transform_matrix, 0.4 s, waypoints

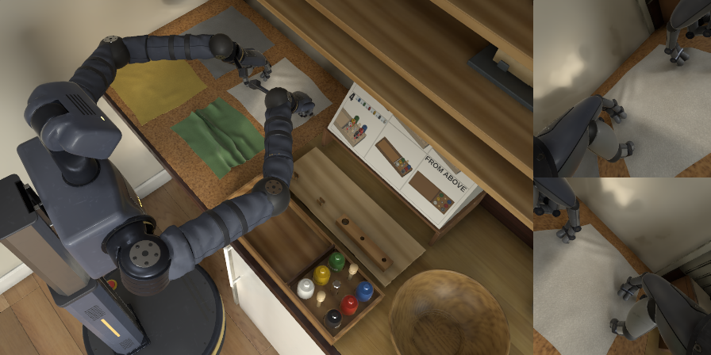R 680 85 15, 1 1 -100, 96 29 1, 43, tips 14 18 124, 24 76 125, 6 75 126, -10 40 66, -21 39 59. L 659 276 15, 1 0 -100, -100 6 -1, 42, tips 14 -18 124, 24 -76 125, 6 -75 125, -10 -40 66, -21 -39 59. Base. Camera 67 -691 1332, 27 42 -87, 84 -55 0
right matrix: -0.292 0.956 0.009 0.680 0.956 0.292 0.005 0.085 0.002 0.011 -1.000 0.015; gripper: 0.043; thumb: 0.014 0.018 0.124; index: 0.024 0.076 0.125; middle: 0.006 0.075 0.126; ring: -0.010 0.040 0.066; little: -0.021 0.039 0.059
left matrix: -0.057 -0.998 0.008 0.659 -0.998 0.057 0.002 0.276 -0.002 -0.008 -1.000 0.015; gripper: 0.042; thumb: 0.014 -0.018 0.124; index: 0.024 -0.076 0.125; middle: 0.006 -0.075 0.125; ring: -0.010 -0.040 0.066; little: -0.021 -0.039 0.059
base: 0.000 0.000 0.000

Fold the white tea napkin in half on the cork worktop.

right matrix: -0.292 0.956 0.009 0.680 0.956 0.292 0.005 0.085 0.002 0.010 -1.000 0.013; gripper: 0.038; thumb: 0.015 0.023 0.124; index: 0.024 0.074 0.125; middle: 0.006 0.072 0.125; ring: -0.010 0.040 0.065; little: -0.021 0.039 0.058
left matrix: -0.056 -0.998 0.009 0.659 -0.998 0.056 0.000 0.276 -0.001 -0.009 -1.000 0.013; gripper: 0.032; thumb: 0.015 -0.027 0.123; index: 0.024 -0.073 0.125; middle: 0.007 -0.070 0.125; ring: -0.010 -0.040 0.063; little: -0.020 -0.040 0.057
